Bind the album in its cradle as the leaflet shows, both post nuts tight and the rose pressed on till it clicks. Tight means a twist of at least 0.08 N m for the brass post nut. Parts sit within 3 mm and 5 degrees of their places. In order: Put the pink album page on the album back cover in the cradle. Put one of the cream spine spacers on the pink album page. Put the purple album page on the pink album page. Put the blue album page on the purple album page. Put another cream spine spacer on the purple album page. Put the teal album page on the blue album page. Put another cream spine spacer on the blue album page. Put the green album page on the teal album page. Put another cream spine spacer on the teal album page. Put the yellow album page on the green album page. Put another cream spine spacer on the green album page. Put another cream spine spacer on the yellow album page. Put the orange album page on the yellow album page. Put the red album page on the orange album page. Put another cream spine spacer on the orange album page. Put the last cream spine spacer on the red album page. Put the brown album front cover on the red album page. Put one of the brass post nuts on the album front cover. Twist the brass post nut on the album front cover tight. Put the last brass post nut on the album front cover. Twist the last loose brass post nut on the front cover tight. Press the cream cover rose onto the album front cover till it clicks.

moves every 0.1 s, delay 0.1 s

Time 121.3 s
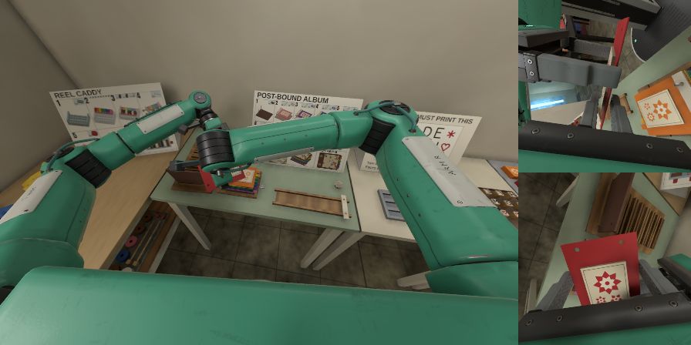C550 R468610339478586546462449577099e571560331 L478606348550549428478587545018e388584319

R502500499 L490484521501500501500
R504503503497503500500 L487478529500496502500
R507506507494507500500 L487474533499492504500
R510509510491510499500 L488475530499488506500
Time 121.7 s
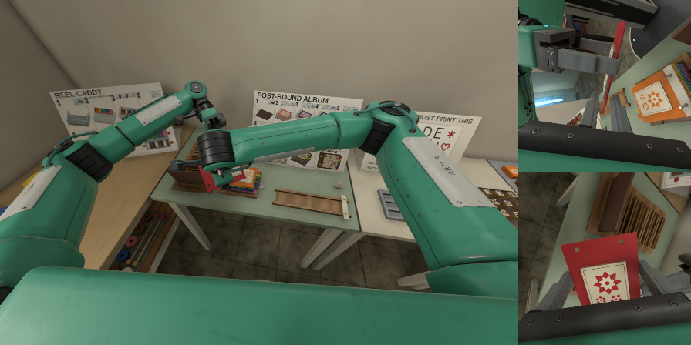C550 R468611340479587544463451579099e571560331 L473600357551550430476586544018e391580322

R512511512489513498500 L492477524499484507503e497481503
R512512513489513498500 L493479521498483508500e494480500
R512512512489513499500 L492481520498483508500e495483500
R513512513488514499500 L491485518498483508496
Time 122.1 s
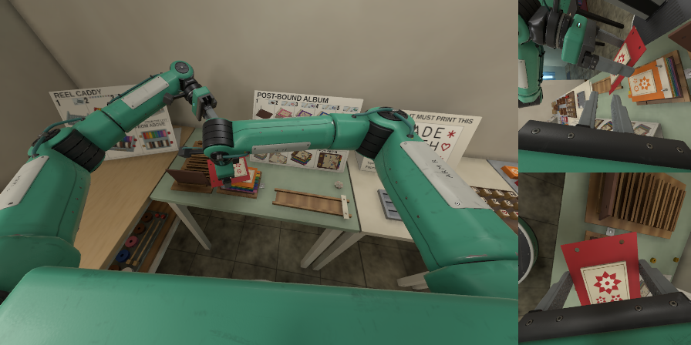C550 R472616345488594533477465591099e572564331 L469590369560554440459584535021e389571322

R513512513488514498500 L489490514498483508500
R512512513489513498500 L485497509499483508500
R511512513489513499500 L481503504499482508500
R511511512489513499500 L479509499498483508500
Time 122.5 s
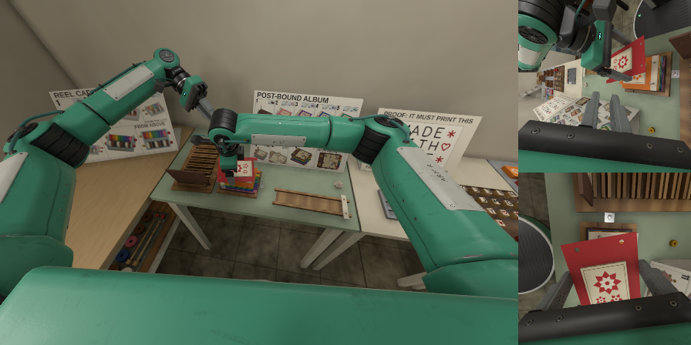C550 R477621351496598517497483598099e572568330 L463586376566560455441579519017e384567319

R511511511490513498500 L478513496498484507500
R509512509492509499500 L482512496499487506500
R505512505495506500500 L487509496499490504500
R503508501 L494504497499495502500
